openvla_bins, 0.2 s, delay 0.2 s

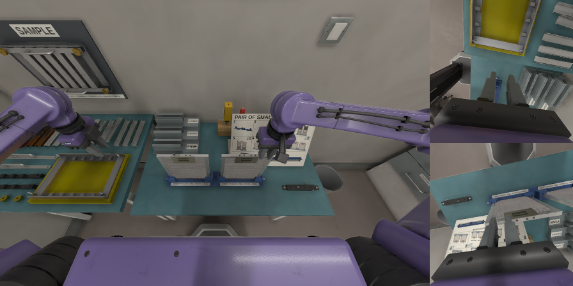R 177 40 504, -1 57 82, -100 0 0, 19. L -414 24 521, 0 58 82, 0 -82 58, 26. Base. Head 0 55. Camera 1451, 0 -57 -82

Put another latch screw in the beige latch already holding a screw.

166 131 127 128 128 128 51 128 128 128 128 128 128 70 128 128 128 128 128
